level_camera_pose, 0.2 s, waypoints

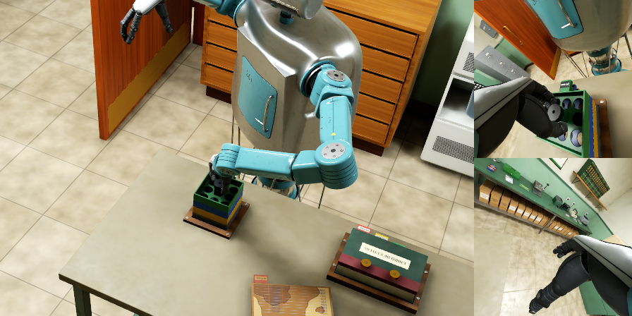R -145 1013 1533, 0 100 0, -87 0 -50, 96, tips 15 -12 123, 21 106 124, 4 106 125. L 74 1402 1379, 1 100 -1, 31 -1 -95, 42, tips 15 -18 124, 21 -76 125, 4 -75 125. Base. Camera 1530, 6 68 73, 100 -9 0
R464753633500600500413500450096t500500500i500500500m500500500 L519851595501600499531499405042t500500500i500500500m500500500 B500500500

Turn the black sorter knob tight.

L519850595501600500559499419027t500489500i500510500m501509500
